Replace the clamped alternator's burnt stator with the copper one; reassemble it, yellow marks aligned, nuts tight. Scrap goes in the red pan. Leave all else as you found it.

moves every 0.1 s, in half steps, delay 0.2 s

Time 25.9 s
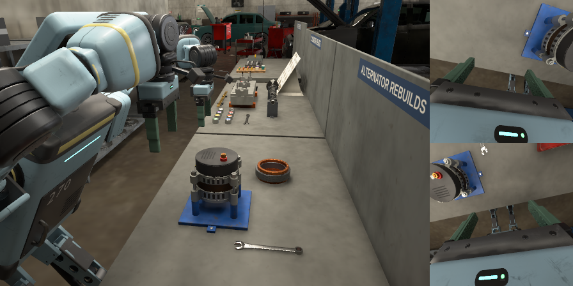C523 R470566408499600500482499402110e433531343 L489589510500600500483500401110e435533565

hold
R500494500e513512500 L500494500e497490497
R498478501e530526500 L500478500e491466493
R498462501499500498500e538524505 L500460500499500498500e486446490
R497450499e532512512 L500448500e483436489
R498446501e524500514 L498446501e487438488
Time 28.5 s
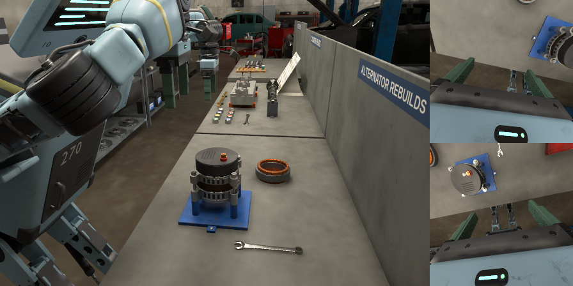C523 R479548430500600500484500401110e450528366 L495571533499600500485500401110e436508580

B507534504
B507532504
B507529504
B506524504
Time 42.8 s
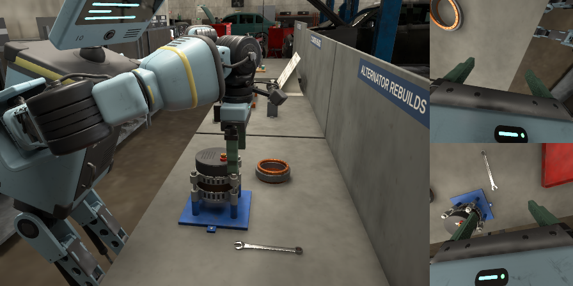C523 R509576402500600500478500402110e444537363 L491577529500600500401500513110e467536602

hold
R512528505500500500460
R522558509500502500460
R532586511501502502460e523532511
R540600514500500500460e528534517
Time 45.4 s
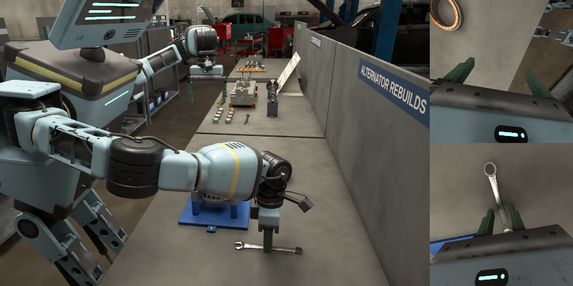C523 R529643409500600500481500402032e461567379 L491577529500600500401500514110e467536602

R500504500500500500468
hold
hold
hold
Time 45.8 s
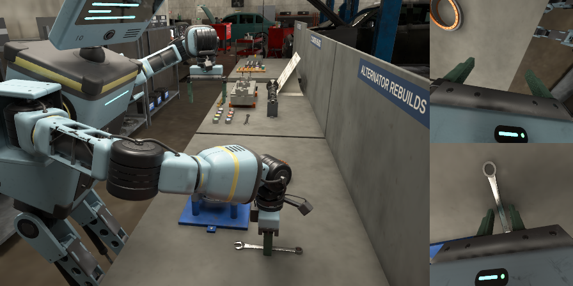C523 R529643409500600500481500402019e461568379 L491577529500600500401500514110e467536602

hold
hold
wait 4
R497472499
R497438499500502500500
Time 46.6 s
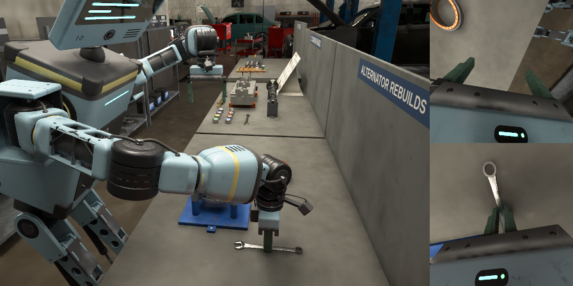C523 R529643410500600500481500402013e461568379 L491577529500600500401500514110e467536602

R496408502500510500500e493448486
R487398504501524502500e490442485
R474388506501552502500e482442477
R464382509501576502500e477440476
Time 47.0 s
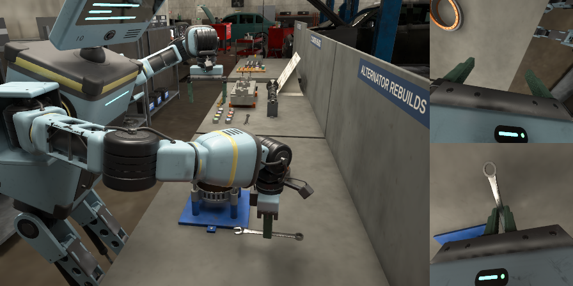C523 R528626410500600500473500404013e459558376 L491577529500600500401500514110e467536602

R458382509501586502500e473440476
R460384508500588500500e475444481
R462410500500590500500e476454483
R465442492501592502500e475470481
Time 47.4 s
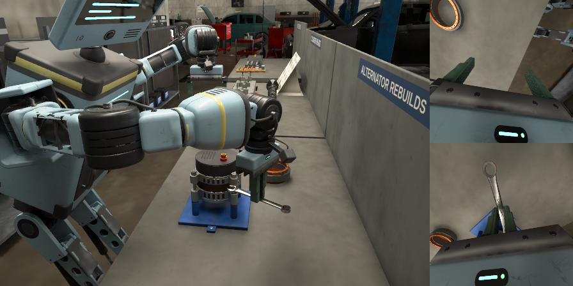C523 R520601412500600500423500437013e454546371 L491577529500600500401500514110e467536602

R468480489501594502500e473484477
R471500492500588500500e480492481
R471514510500558500500e487500486
R473514531500528500500
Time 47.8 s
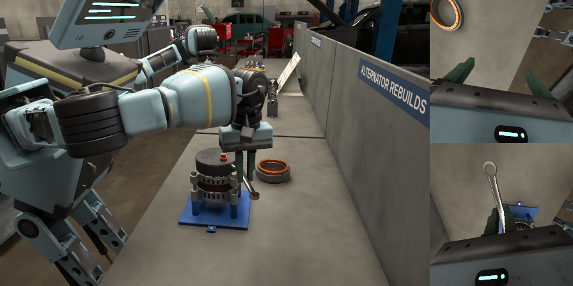C523 R512594410500600499400500500013e449541367 L491578529500600500401500514110e467536602

R484508526
R495504512
hold
hold
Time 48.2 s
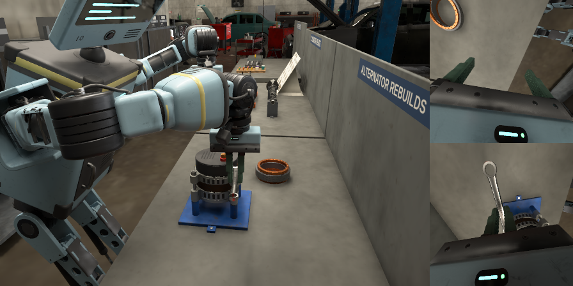C523 R509596414500600499401500512013e448541366 L491577529500600500401500513110e467536602

hold
hold
R503524505502500499500
R504546509
R502550508
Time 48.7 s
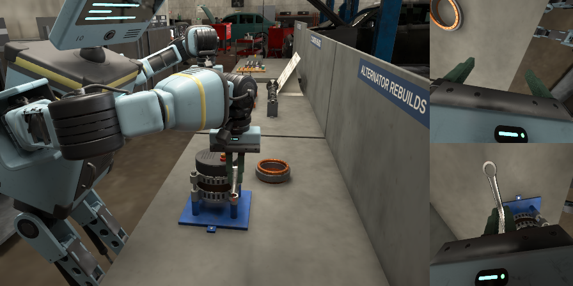C523 R509598415500600500401500512013e448542366 L491577529500600500401500514110e467536602

R501534506
R497520508
R497510512500498500500
R501504511500494500500
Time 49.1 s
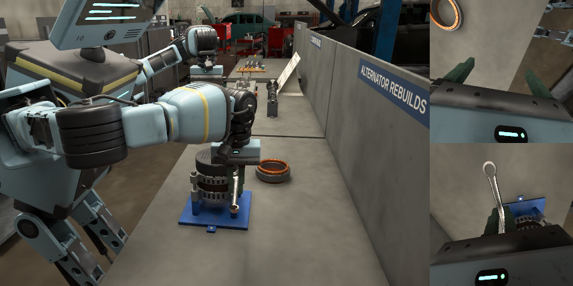C523 R509606416500600500401500512013e450546366 L491578529500600500401500514110e467536602

R508500507500490500500
R518498505500480500500
R522498505500472500500e515496517
R518500509499476498500
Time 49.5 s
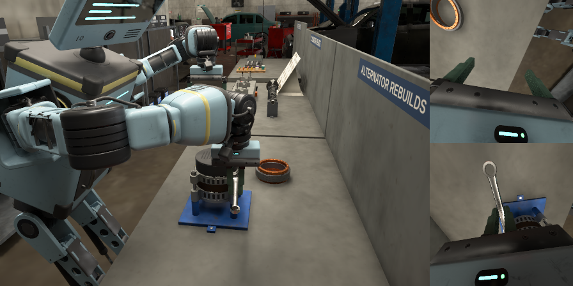C523 R510606418500600500400500505013e452546368 L491577529500600500401500514110e467536602

R511500513501484497500
R502500513502492499500
R499498512500496500500
R508498507500486500500
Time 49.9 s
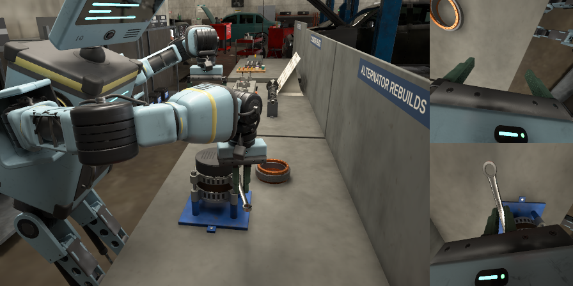C523 R513606420500600500401500489013e453546370 L491577529500600500401500514110e467536602

R519500506500472500500
R526500507499462498500
R529500510501458497500
R528498511501458497500
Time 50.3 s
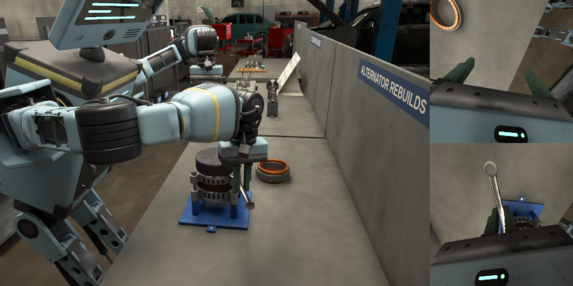C523 R514606421499600500403499477013e456547373 L490577529500600500401500514110e467536602

R528498513501458497500
R525498515501460497500e515496522
R523498515501462497500
R521498516499462498500
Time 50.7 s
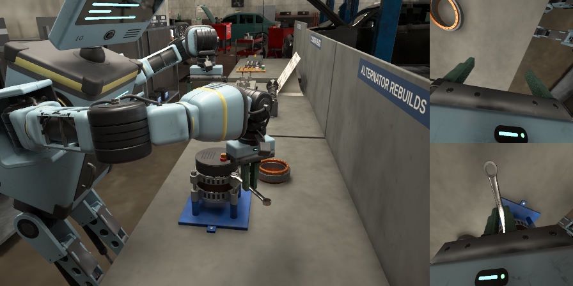C523 R520606424499600500414499449013e459547377 L491577529500600500401500513110e467536602

R519500517499462498500
R518500518500464500500
R515500517500466500500
R510500511502480499500
